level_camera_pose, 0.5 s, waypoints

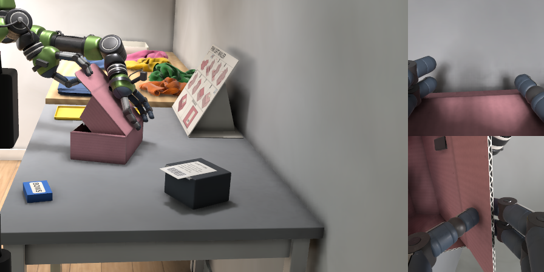R -316 282 1507, 96 27 -7, 27 -96 -2, 0, tips 0 -5 143, 12 10 145, -12 9 146. L -155 414 1555, 55 83 -7, -21 5 -98, 79, tips 0 49 145, 12 -48 147, -12 -48 147. Base. Camera 1284, 2 28 96, 100 -7 0
R421571627596527493527404498000t500500500i500500500m500500500 L461604639555583493479505402079t500500500i500500500m500500500 B500500500

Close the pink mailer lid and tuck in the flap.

R421571627597525492525403498000t500520488i500480489m500475486 L461603639554584493479505402080m500499500
